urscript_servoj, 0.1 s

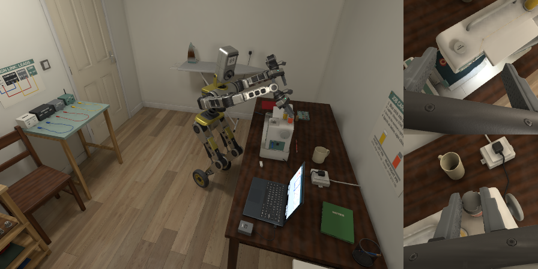R joints 113 10 -88 53 -98 71 33, 666 -38 362, 68 16 -72, 23 -97 1, 24. L joints 115 48 -62 103 -89 101 41, 451 189 427, 62 -19 -77, -29 -96 0, 84. Torso joints 289. Base. Camera 1174 -1342 1090, -59 57 -57, 71 71 -3
servoj([1.9710, 0.1710, -1.5384, 0.9260, -1.7160, 1.2314, 0.5711]) # right
rq_move(199) # right
servoj([2.0057, 0.8379, -1.0805, 1.8042, -1.5456, 1.7551, 0.7142]) # left
rq_move(61) # left
set_torso([0.289])
set_base([0.000, 0.000, 0.0000])

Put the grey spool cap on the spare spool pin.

servoj([1.9696, 0.1757, -1.5385, 0.9321, -1.7161, 1.2303, 0.5729]) # right
rq_move(255) # right
